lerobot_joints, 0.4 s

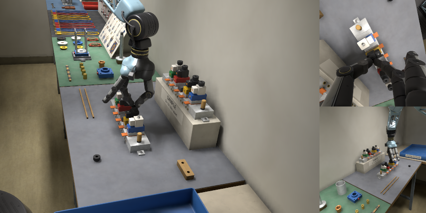R joints -2 53 -57 102 53 58 158, 589 -393 136, -2 3 -100, -57 82 4, 1, tips 0 -12 175, 30 101 174, 0 12 178, -30 100 174. Torso joints 530. Camera -73 -1199 681, 62 63 -47, 74 -66 9
{"j1.pos": -1.8, "j2.pos": 53.3, "j3.pos": -56.5, "j4.pos": 102.3, "j5.pos": 53.1, "j6.pos": 58.1, "j7.pos": 158.2, "grip.pos": 1, "thumb_x.pos": 0.0, "thumb_y.pos": -11.9, "thumb_z.pos": 174.8, "index_x.pos": 30.3, "index_y.pos": 101.3, "index_z.pos": 174.4, "middle_x.pos": 0.0, "middle_y.pos": 12.5, "middle_z.pos": 178.0, "ring_x.pos": -30.3, "ring_y.pos": 100.3, "ring_z.pos": 174.5, "t1.pos": 529.8}

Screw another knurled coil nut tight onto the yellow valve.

{"j1.pos": -1.6, "j2.pos": 52.5, "j3.pos": -55.9, "j4.pos": 102.2, "j5.pos": 51.5, "j6.pos": 57.9, "j7.pos": 154.2, "grip.pos": 0, "thumb_x.pos": 0.0, "thumb_y.pos": -15.9, "thumb_z.pos": 175.9, "index_x.pos": 30.3, "index_y.pos": 119.8, "index_z.pos": 161.3, "middle_x.pos": 0.0, "middle_y.pos": 13.4, "middle_z.pos": 178.1, "ring_x.pos": -30.3, "ring_y.pos": 122.4, "ring_z.pos": 158.7, "t1.pos": 529.5}
